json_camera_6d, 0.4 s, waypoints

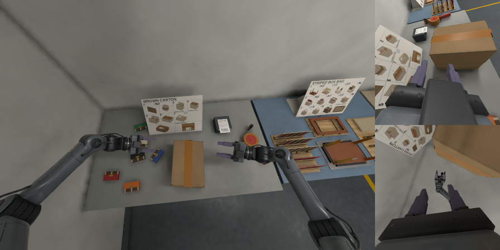R 168 126 713, -97 -11 23, -7 98 16, 50. L -192 110 757, 83 11 54, -6 99 -11, 50. Base. Head 0 63. Camera 1004, 0 -45 -89
{"right": {"position": [0.168, 0.126, 0.713], "rotation": [0.248, -0.142, 0.958, -0.068, 0.984, 0.163], "gripper": 0.050}, "left": {"position": [-0.192, 0.110, 0.757], "rotation": [0.552, -0.062, -0.832, -0.061, 0.992, -0.114], "gripper": 0.050}, "base": [0.000, 0.000, 0.000], "head": [-0.001, 1.101]}

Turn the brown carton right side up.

{"right": {"position": [0.168, 0.173, 0.807], "rotation": [0.248, -0.141, 0.958, -0.068, 0.984, 0.163], "gripper": 0.050}, "left": {"position": [-0.192, 0.157, 0.850], "rotation": [0.551, -0.061, -0.833, -0.063, 0.991, -0.114], "gripper": 0.050}, "base": [0.000, 0.000, 0.000], "head": [-0.001, 1.101]}
